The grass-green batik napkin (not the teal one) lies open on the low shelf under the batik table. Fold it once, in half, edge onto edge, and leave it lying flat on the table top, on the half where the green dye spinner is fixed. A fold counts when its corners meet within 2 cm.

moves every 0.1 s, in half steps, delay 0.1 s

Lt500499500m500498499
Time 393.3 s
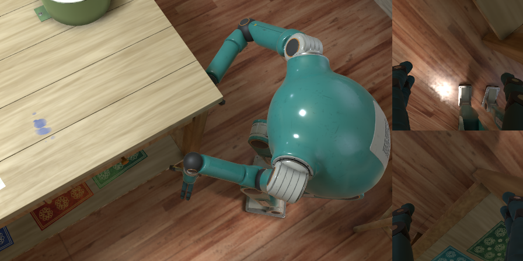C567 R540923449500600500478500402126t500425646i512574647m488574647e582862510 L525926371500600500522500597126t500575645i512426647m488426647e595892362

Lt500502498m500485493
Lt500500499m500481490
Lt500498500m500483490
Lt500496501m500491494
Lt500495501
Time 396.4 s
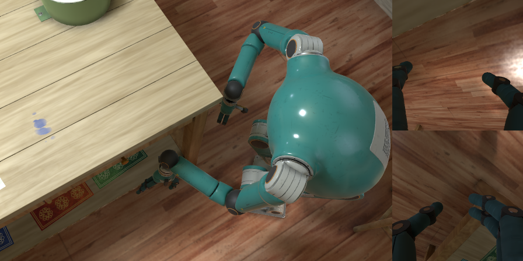C567 R565928444498600499463498407036t500471646i512524647m488524647e597868513 L495942366485596477598517511112t500545644i512426647m488406636e568891341

R518506482499522502500t500505500i500499500m500499500 L462510513489550499500
R510506478499526504500t500508499i500495499m500495499 L462504520489550499500
R505506476498532507500t500513496i500492497m500492497 L464500525488552501500e462484490
R500506473498538507500t500500501i500503500m500503500 L465496531488552501500
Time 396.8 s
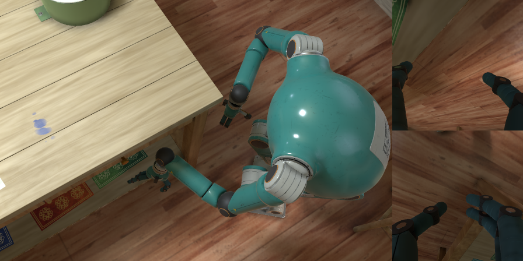C567 R568929441495600499448496415025t500477645i512519646m488519646e601873510 L486944369477594476595516472113t500546644i512426647m488406636e561889339

R497506470498540507500t500497501 L466494533489550499500
R497506470498540507500i500507502m500507502 L465494535489550499500
R497506470496542507500 L465492535488550501500
R495504470496542507500 L465492535488550501500
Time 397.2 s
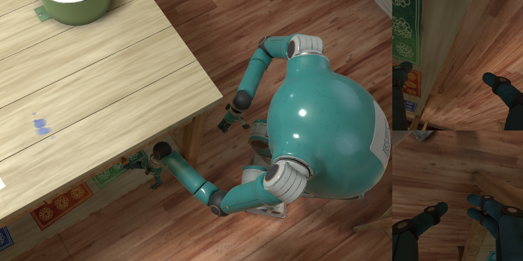C567 R568930434489599499425491434029t500476645i512522646m488522646e606880502 L478943376468592478577512437113t500546644i512426647m488406636e553885339

R495504468498542507500 L465492535489550499500
R495506468498540507500 L467492535489550499500
R495506468497540509500 L467492535488552501500
R495504470498542509500 L465494535488552501500
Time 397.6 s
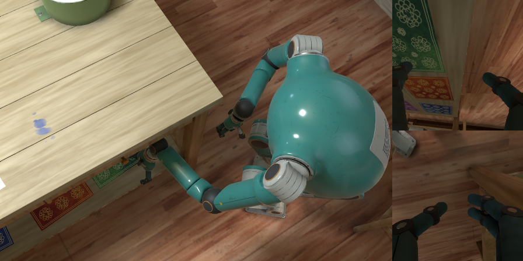C567 R567931427484599501409486461030t500476645i512523647m488523647e610886492 L470941384461590483548505413113t500546644i512426647m488406636e546881340

R497504470498540507500e514520454 L466494533489548499500
R496506472498536507500 L469494530489544499500
R498504478498530507500 L474494526492538500500
R499502482497524505500 L479494521494530500500
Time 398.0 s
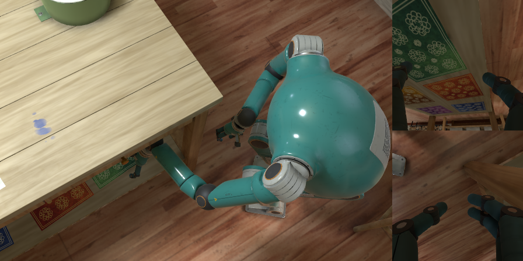C567 R566932421480598505403480488030t500476645i512523647m488523647e614891482 L463940391456589490515497401113t500546644i512426647m488406636e540876342

R498502486499518502500 L484496515496522499500
R497502490499512502500 L490498509496514501500
L495500506498508501500
R499500498500502500500
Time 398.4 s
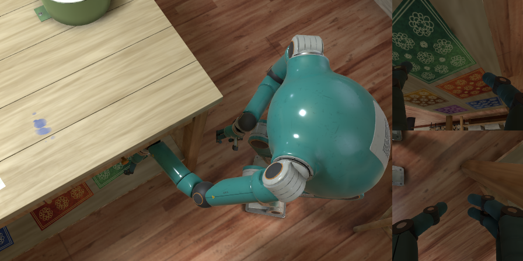C567 R565932419478597506402478500030t500476645i512523647m488523647e616893477 L460939394455589494501493400113t500546644i512426647m488406636e537874344

R500500500
hold
hold
R500506500e514508492 L500506500
R502520499e536528473 L502522499e502528499
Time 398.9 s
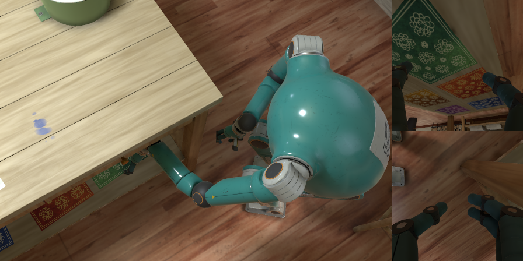C567 R565932419478597507402478501030t500476645i512523647m488523647e616893476 L460939394455589494500494400113t500546644i512426647m488406636e536873344

R504538499e550546458 L502542499e502550499
R502550499e553552455 L502554499499500498500e502560499
R499554498500500500500e551550454 L499556498e500560500
R499548498e540546459 L500546500e499558496
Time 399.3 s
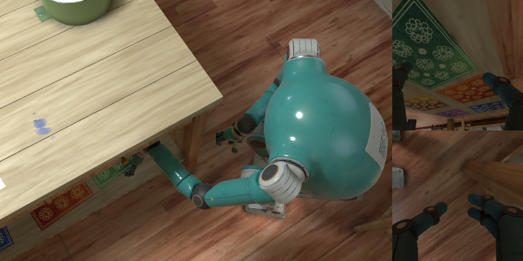C567 R566940419479598507402479501030t500476645i512523647m488523647e626901469 L460948394456590494500493400113t500546644i512426647m488406636e537882344

R498542501e534542461 L498540501e498558494
R498534501e536540458 L496532499501500502500e498556494
R498524501501500502500e536536452 L498522501e497556490
Re533518455 L498504501501500502500e498532494
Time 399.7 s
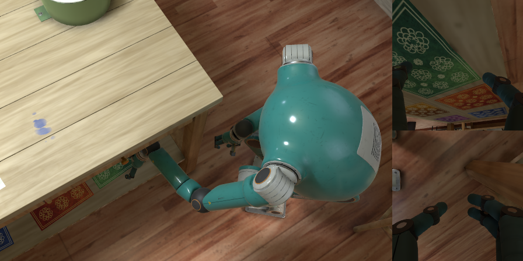C567 R566950419479598506402479501030t500476645i512523647m488523647e634910460 L460957394456589494500494400113t500546644i512426647m488406636e537895343

hold
hold
hold
hold
